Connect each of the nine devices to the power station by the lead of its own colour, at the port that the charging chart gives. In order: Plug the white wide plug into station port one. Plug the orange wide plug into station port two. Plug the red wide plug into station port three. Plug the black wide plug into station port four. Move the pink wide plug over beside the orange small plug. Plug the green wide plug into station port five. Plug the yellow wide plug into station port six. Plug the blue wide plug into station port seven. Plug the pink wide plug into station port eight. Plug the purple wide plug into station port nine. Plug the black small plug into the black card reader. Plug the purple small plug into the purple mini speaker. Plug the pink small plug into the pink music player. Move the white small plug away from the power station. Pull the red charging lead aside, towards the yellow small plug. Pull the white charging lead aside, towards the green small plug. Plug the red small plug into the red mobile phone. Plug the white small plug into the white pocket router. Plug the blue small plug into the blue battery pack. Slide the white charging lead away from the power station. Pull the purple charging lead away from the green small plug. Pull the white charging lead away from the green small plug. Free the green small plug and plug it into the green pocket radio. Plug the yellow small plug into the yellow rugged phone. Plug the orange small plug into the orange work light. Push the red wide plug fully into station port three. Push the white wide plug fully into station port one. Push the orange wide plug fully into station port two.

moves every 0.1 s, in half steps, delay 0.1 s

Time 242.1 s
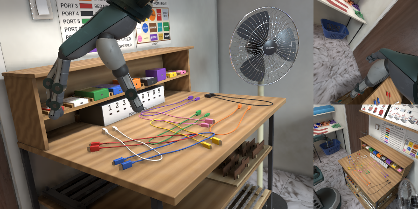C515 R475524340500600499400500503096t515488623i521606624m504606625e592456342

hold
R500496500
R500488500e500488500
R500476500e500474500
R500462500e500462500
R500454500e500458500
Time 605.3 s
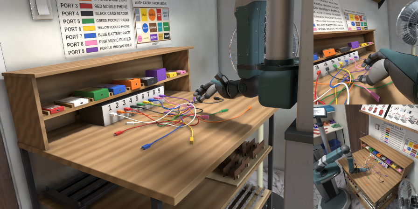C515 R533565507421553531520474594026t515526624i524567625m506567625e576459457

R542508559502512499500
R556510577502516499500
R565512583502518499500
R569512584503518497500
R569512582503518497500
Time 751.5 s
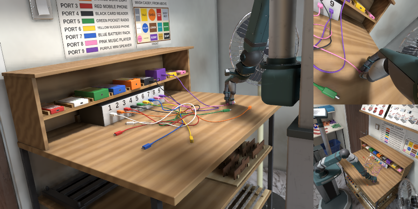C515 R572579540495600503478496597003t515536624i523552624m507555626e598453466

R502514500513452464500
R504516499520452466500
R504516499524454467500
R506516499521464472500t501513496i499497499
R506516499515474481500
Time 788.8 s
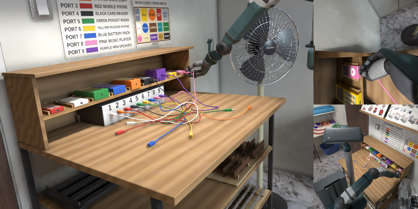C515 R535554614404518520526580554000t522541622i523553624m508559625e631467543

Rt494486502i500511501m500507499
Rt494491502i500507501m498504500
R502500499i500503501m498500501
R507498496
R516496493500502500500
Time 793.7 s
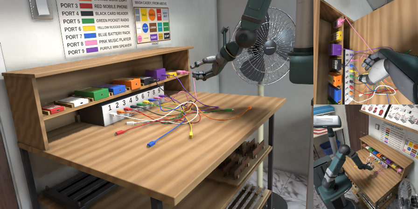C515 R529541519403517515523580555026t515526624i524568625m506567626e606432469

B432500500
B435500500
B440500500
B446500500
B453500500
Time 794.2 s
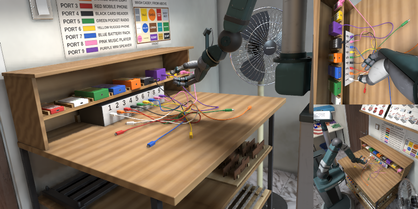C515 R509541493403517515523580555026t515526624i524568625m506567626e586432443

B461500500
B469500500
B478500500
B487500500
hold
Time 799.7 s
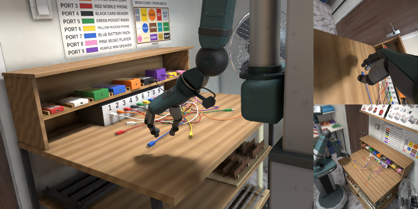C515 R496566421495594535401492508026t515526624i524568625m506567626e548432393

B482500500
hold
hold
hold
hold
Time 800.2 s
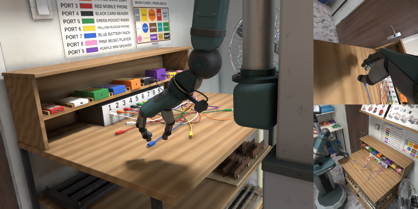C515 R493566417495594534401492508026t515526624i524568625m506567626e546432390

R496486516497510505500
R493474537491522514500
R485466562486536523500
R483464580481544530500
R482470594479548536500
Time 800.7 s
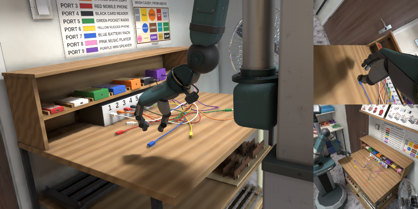C515 R491561426490595528406482527026t515526624i524568625m506567626e548431392

R485478601479550538500
R486488604478548542500
R490496604479546544500
R492504605481544545500
R493510607481542547500
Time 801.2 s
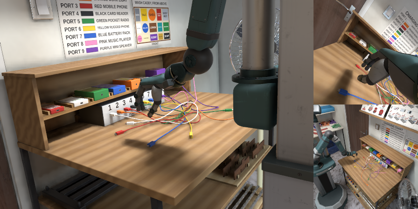C515 R485556451465592518437462568026t515526624i524568625m506567626e549436402

R495518608481540547500
R500524607483538547500
R502530605482534549500
R503538601485532548500
R504548597487528546500
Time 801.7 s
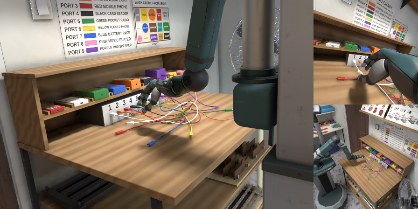C515 R482562481433571521486460591026t515526624i524568625m506567626e546456421

R506554590488524544500
R508550572490518535500
R507540551495512523500
R506522526499506512500
hold
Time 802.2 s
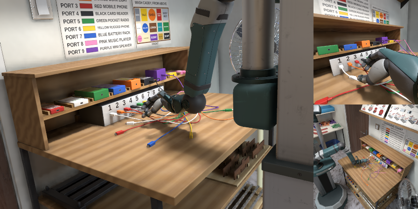C515 R482572497419553526508466594026t515526624i524568625m506567626e545475430

R503500503
R502500500500500500500
hold
R500500500
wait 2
R490504506493500503500t500505500i500496500m500495500
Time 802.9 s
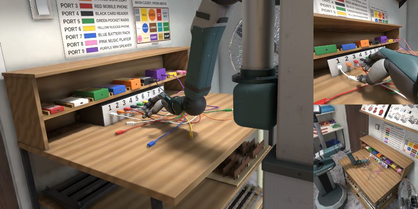C515 R483572497419553527509466594026t515526624i524568625m506567626e545475430

R479506511487500503500
R463512516479502503500i500496500
R454516522474502504500t500503499i500499500m500498499
R451520524472502504500t500508498i499497499m500496498
R458518523476504505500t499500500i500499500m500501500
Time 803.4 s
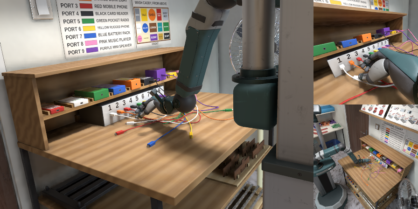C515 R473576502418554518511485598014t516533624i524563625m506561625e543479429

R472516516483502502500
R484516508492502500500
R493512503m500503501
R500510500
R500506498500500500500m500502501
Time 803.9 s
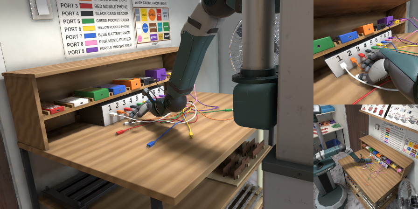C515 R468579504417554514512493599016t515532624i524563625m506562625e541482430

R499504496
R500504492
R498504489502498499500i500499500
R499504487509496498500i500498500
R499506487511496498500
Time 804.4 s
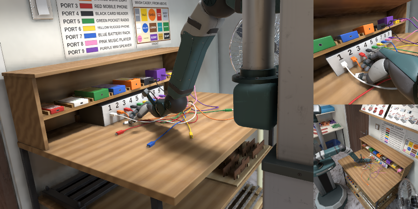C515 R468580502417554515511490599017t515532624i524564626m507563626e541483429

R499504487510496500500i499497500
R498504489508496500500i499492499m500495500
R500504492509496498500
R499502494509496498500i500492499m500494499
R500502492508496500500i500492499m500494499
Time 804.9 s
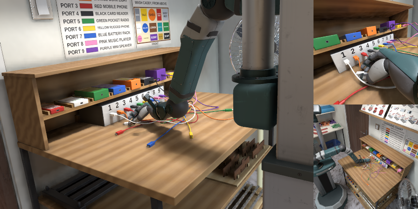C515 R468580500417554517508482598013t515531624i524561626m507559626e540484429

R500502492510498500500i499497499m500494500
R500504492511496498500i499498499m500495500
R500504492509498498500t501504499i498493498m500499499
R499502494504498499500t501511497i499492498m499496497
R499502498502500500500
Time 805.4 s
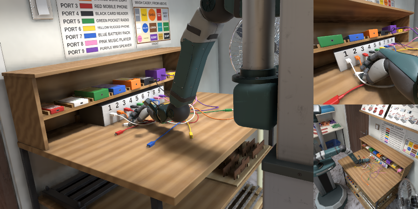C515 R468580499417553519506475597008t515532624i524555625m507556626e540486429

Rt500505499i500498499m499497498
Rt500504499i500499500m500496498
Rt499504499
Rt500506498i499498500m500495498
hold
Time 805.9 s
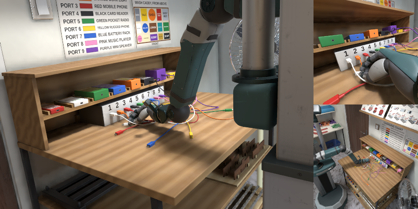C515 R468580499417553519506474596002t517537623i523550624m507556625e540486429

Rt499503499i500502500m499497499
Rt499497501i501509501m500503500
Rt498494501i501513501m500507500
Rt498493501i501511501m500507500
R500500500t498494501m500506501
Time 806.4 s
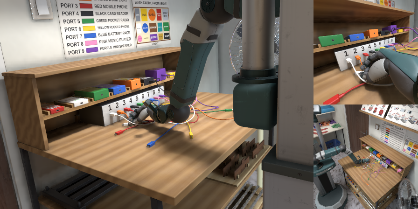C515 R468581499417553519506474596013t516533624i524561625m507561625e540486429

Rt499495501m500504500
Rt498495501m500503500
hold
R498494500498500500500
R498488501496500501500t499498500
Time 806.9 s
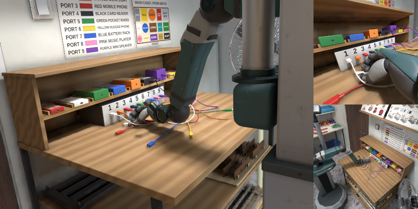C515 R468580499417553519506475597019t515530624i524563625m506565625e540486429

R494484507485504501500t500504499i500499500m500499500
R491486512477506503500t501511497i499496499m500496499
R489488512475506502500t500502500i500500501m500497500
R491492510481504502500t500503500i500499500m500498500
R495496505490502500500t500495502i501503501m500501501
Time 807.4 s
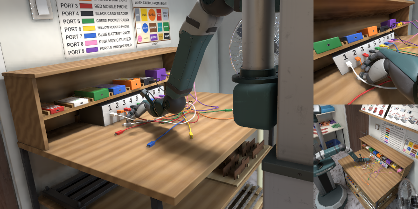C515 R466577500417554513510491599012t515534624i523559625m506563625e540481428

R500498502t500497501i501503501m500500501
Ri501505501
R500498502500500500500m500499500
Ri501504501
R500500500
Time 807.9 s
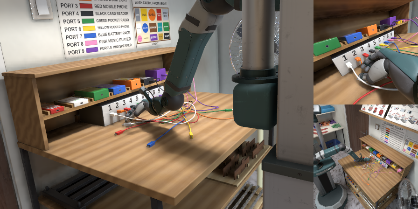C515 R465577501417554512510493599015t515532625i524562625m506562626e540481428

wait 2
Ri500502500
R500502500
R500508500
R500512500i500501500
R500514500
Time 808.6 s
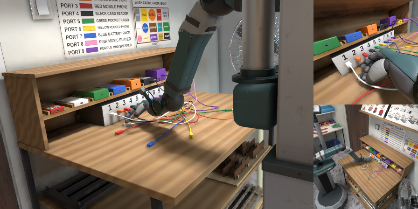C515 R466578501417554513510493599016t515532625i524564626m506562626e540481428

R500510498
R501508496
R499506494502498499500t497498500i500499500
R500506492504498499500t496497500
R501506488506496499500t495496500
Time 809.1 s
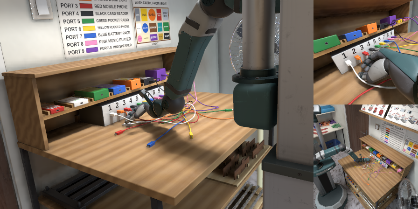C515 R466579500417554513510492599014t518534624i524563625m506562626e540482428

R501506486511496498500t494496501
R500506490513496499500
R500502492511496498500t497499500
R500502492508498500500t501506500i500495500m500495500
R499502494508498500500
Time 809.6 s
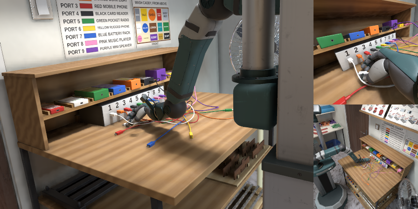C515 R466580497417554515506482598015t514532624i524562626m506562626e539484428

R499502494508498500500t502505500i500494500m500494500
R497502493508498500500t501500500i500494500m500499500
R497502493508498500500i500494500m500499499
R497502493506498499500i500494500
R499502496506498499500i500494499
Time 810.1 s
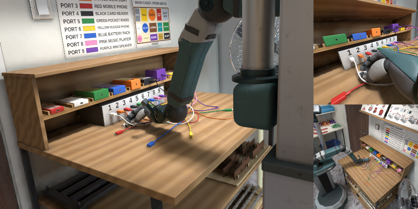C515 R465581496417553517504476597007t516534625i524553626m507560626e539486428

Ri500494499
R500500498t500507498i499497498m499495498
Rt500514496i498496498m499492497
Rt501519493i497494497m499489495
hold
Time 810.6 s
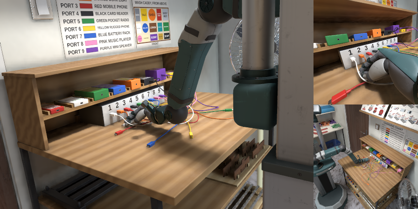C515 R465581496417553517504474596001t516538624i523548624m506560626e538486428

Rt500513495i499495498m500491496
Rt500510497i500498500m500492497
R502496500t500509497i500498499
R504486499
R509472496m499491497
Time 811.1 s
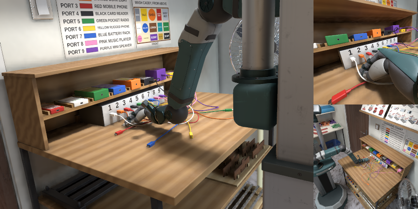C515 R466580496417553517504474596000t517539624i523546624m507560626e539485428

R515458489
R515450479
R508454457500496500500
R499464434500492500500t499506498i500499500m500493497
R493474416500490500500m500494497
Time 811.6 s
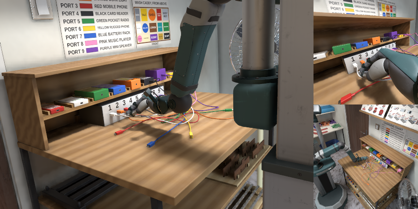C515 R468569487416553516502474596000t517538624i523548624m506559626e539472424

R489482405500488500500
R488492401500486500500t499506498
R487502398498486500500
R486506400498486500500
R487508398500484500500
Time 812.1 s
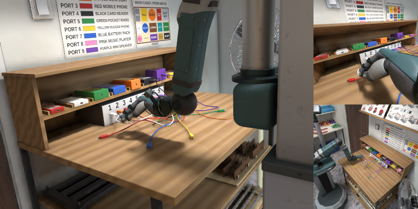C515 R466567462415553506490474596001t516538624i524548625m506559626e535465416

R485508398500484502500
R485510398500482502500
R482514399500482500500
R481520405500482500500
R478524417500484500500
